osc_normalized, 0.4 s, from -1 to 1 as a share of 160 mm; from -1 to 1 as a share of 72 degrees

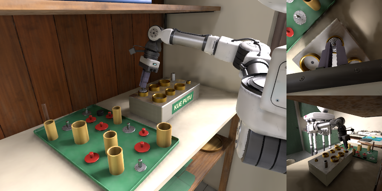R 786 -105 140, 8 31 -95, 97 -25 0, 11. Base. Camera 154 345 420, 75 -53 -40, -59 -81 -3

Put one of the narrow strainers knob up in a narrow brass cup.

[0.001, 0.001, -0.106, 0.000, 0.000, 0.000, 1.00, 0.000, 0.000, 0.000]
